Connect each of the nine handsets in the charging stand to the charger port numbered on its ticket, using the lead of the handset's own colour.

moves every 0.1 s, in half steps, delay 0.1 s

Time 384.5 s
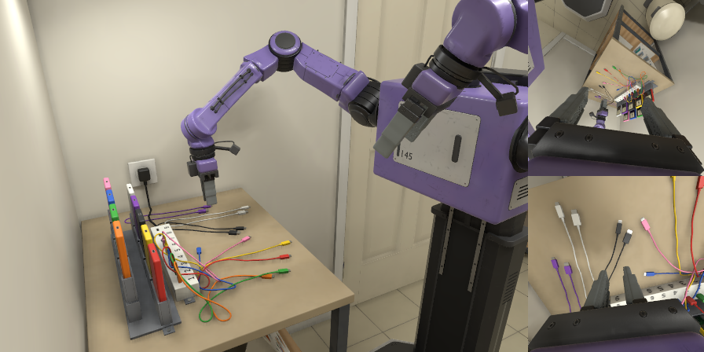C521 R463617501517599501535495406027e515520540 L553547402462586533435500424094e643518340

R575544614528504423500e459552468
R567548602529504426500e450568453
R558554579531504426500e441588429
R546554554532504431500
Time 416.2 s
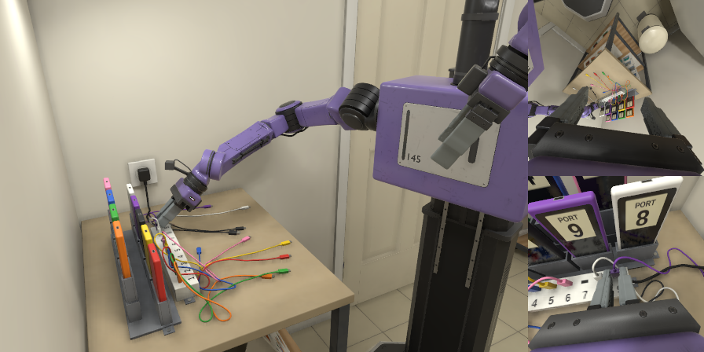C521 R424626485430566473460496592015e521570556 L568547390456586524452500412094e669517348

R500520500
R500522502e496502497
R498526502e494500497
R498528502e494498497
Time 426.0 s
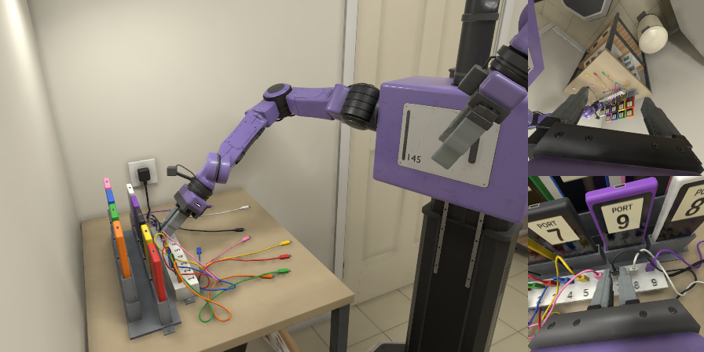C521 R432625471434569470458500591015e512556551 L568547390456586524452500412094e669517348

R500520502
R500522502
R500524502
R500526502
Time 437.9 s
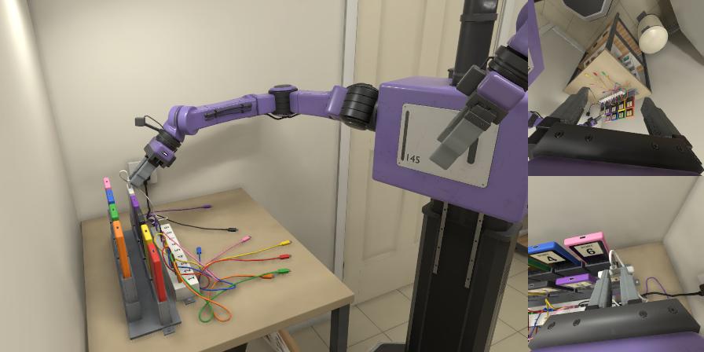C521 R411596493435570470458500591019e518558556 L567547390456586524452500412094e669517348

R593490557507502461500
R605514570513504441500
R614534579515506428500
R611546585518506422504
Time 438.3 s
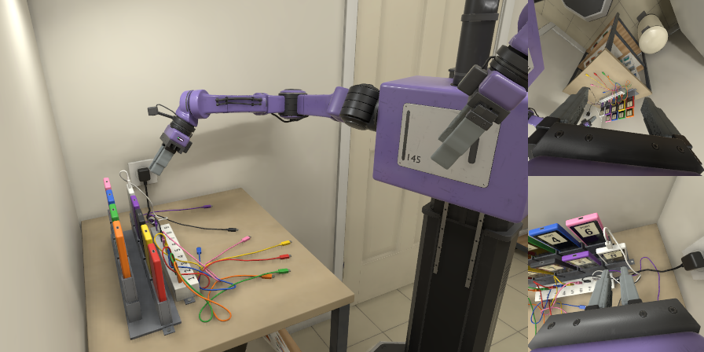C521 R426594502451583474461505592019e524561560 L568547390456586524452500412094e669517348

R596562588520508420500
R577578591522508421500
R556594593524508421500
R542604593526508421500
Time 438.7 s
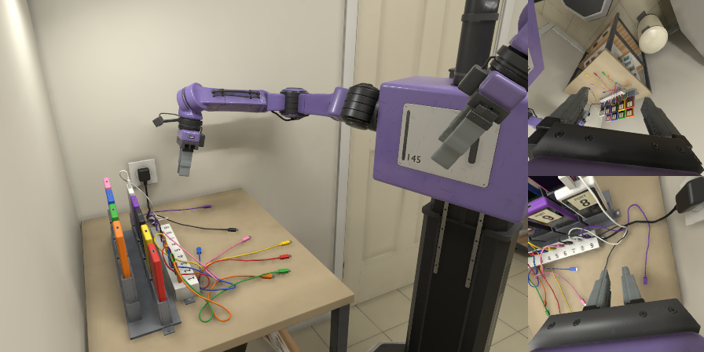C521 R441605517490598486469510594023e521558559 L568547390456586524452500412094e669517348

R533606587528508424500
R531600577530508426500
R530590560533508427500
R527578543532508433500
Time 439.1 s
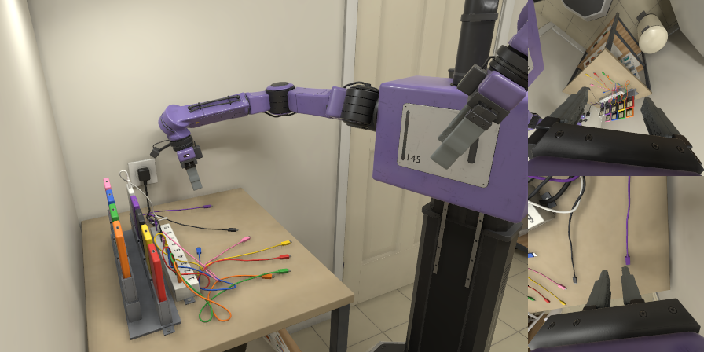C521 R447622530533594500477508597023e507553545 L568547390456586524452500412094e669517348

R516552523525506454500
hold
R502508502
hold
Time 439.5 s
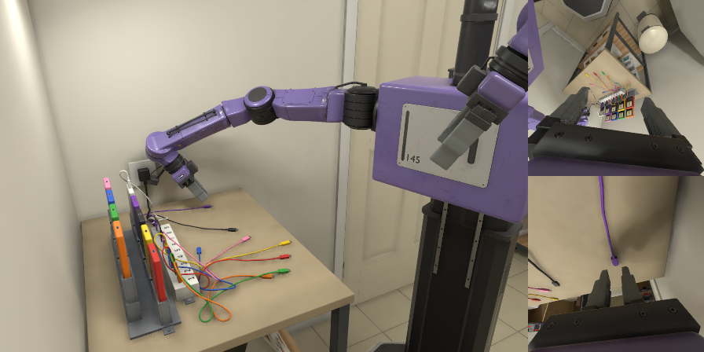C521 R450630534556582510481501598023e498556530 L567547390456586524452500412094e669517348

hold
hold
hold
hold
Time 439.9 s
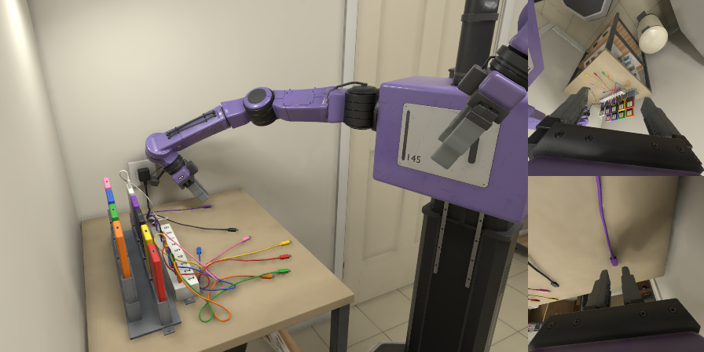C521 R450630534556582511481500598023e498556530 L567547390456586524452500412094e669517348

R504520501498498502500
R506540501497496504500
R504544501497496504500
R502534500
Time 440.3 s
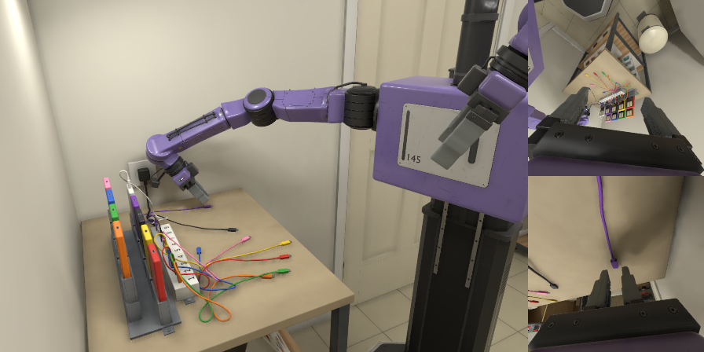C521 R450634535555583510480501598023e498557530 L568547390456586524452500412094e669517348

R500518500
R502508500500500502477
hold
hold
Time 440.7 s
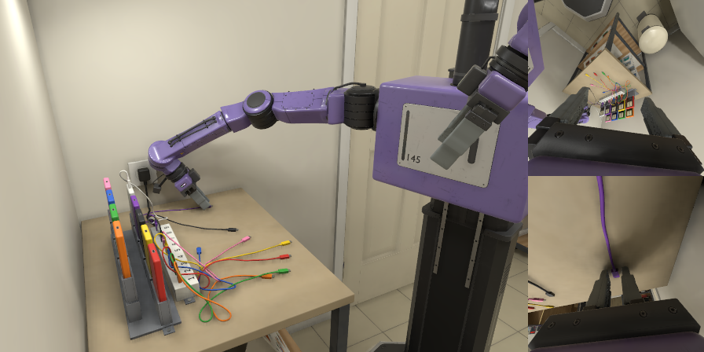C521 R451637535554583510479501598011e498558530 L568547390456586524452500412094e669517348

hold
R502500498
R519494487
R539484473
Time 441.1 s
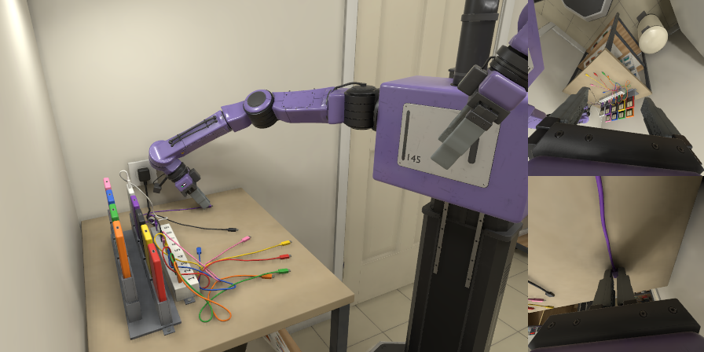C521 R451637534554584510479501598011e498557531 L568547390456586524452500412094e669517348

R555476463
R563472456
R565470455
R563470454
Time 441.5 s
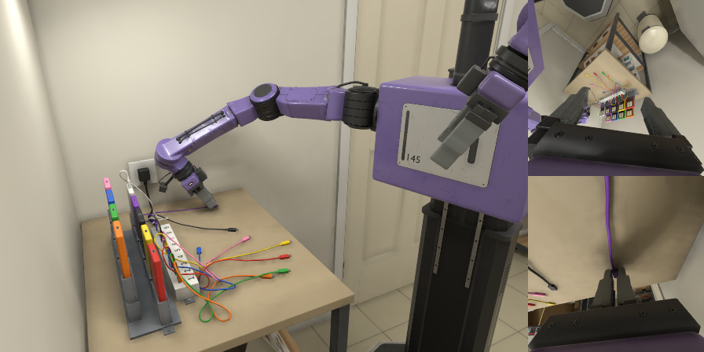C521 R459634529553584511479501598011e505554543 L568547390456586524452500412094e669517348

R551468452498500500500
R536464448497500504500
R507454440490498521500
R476446431481496537500
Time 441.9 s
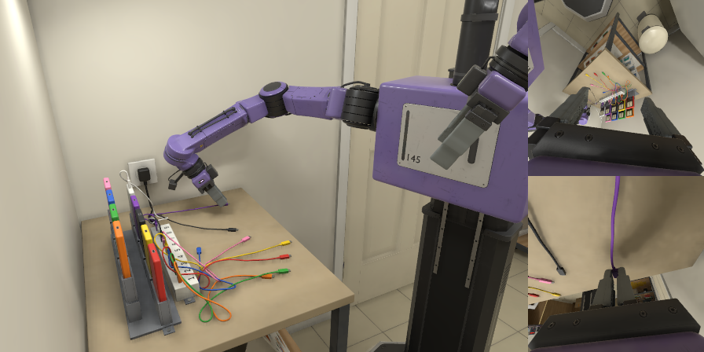C521 R467629521552585510479502598011e511555550 L567547390456586524452500412094e669517348

R446440425474496552500
R429434420473496558500
R419428418473496560500
R414426415475494562500
